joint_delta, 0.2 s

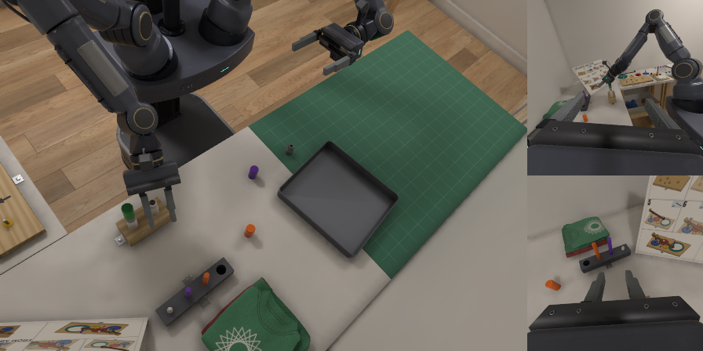R joints 55 24 39 116 47 -26 107, 533 -418 934, 74 -28 -62, -35 -94 0, 37. L joints 9 28 1 95 60 86 44, 458 78 1099, -10 -99 -11, -97 12 -22, 110. Torso joints 474. Base. Camera 816 -561 1726, -25 44 -86, 65 73 18

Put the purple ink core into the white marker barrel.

R407537434385639524365495
